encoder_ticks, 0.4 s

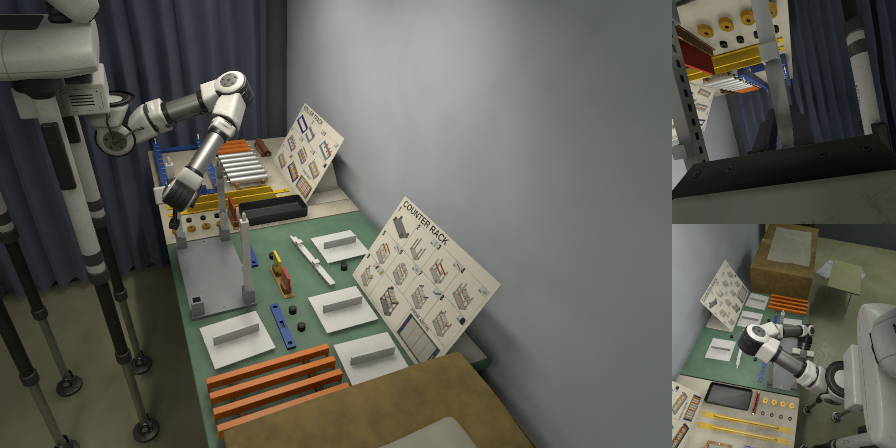R joints 6 112 113 137 45 107 -42, 365 -97 221, 0 91 -42, -100 0 0, 19. Torso joints 679. Base. Camera 307 -1364 908, 36 76 -55, 92 -39 6
2121,3325,3330,3604,2554,3265,1568,19,679,0,0,2048

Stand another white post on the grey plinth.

2130,3309,3350,3599,2571,3258,1565,0,679,0,0,2048
